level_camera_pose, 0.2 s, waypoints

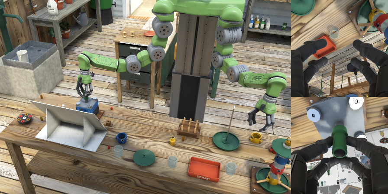R -392 1080 1532, -11 98 -17, 85 0 -52, 15, tips 18 -15 146, 18 16 146, -18 5 142, -18 -5 142. L 591 959 1103, -16 98 -13, 62 0 -79, 44, tips 18 30 146, 18 -30 147, -18 -29 146, -18 30 147. Base. Camera 1270, 1 58 81, 100 -1 0
R402770633489598483585500448015t500500500i500500500m500500500r500500500 L648740526484598487562500421044t500500500i500500500m500500500r500500500 B500500500

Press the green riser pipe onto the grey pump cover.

R402771633489598483585500448000t500520491i500471486m500484492r500516491
